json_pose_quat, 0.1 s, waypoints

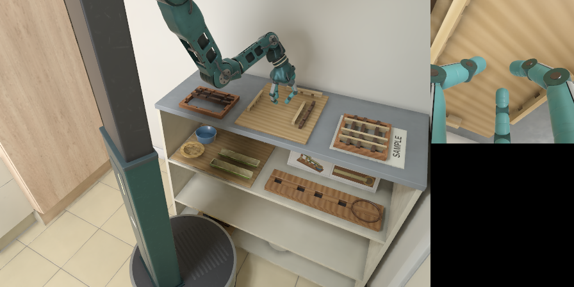R 529 6 72, -2 -1 -100, -61 79 0, 38, tips 0 -31 152, 17 10 153, -27 16 152. Base. Camera -279 -787 756, 40 65 -64, 84 -54 -2
{"arm": {"position": [0.529, 0.006, 0.072], "rotation": [0.013, 0.321, -0.947, 0.003], "gripper": 0.038, "thumb": [0.000, -0.031, 0.152], "index": [0.017, 0.010, 0.153], "middle": [-0.027, 0.016, 0.152]}, "base": [0.000, 0.000, 0.000]}

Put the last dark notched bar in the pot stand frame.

{"arm": {"position": [0.570, -0.043, 0.071], "rotation": [0.010, 0.316, -0.949, 0.007], "gripper": 0.039, "thumb": [0.000, -0.031, 0.151], "index": [0.017, 0.010, 0.154], "middle": [-0.028, 0.016, 0.153]}, "base": [0.000, 0.000, -0.001]}
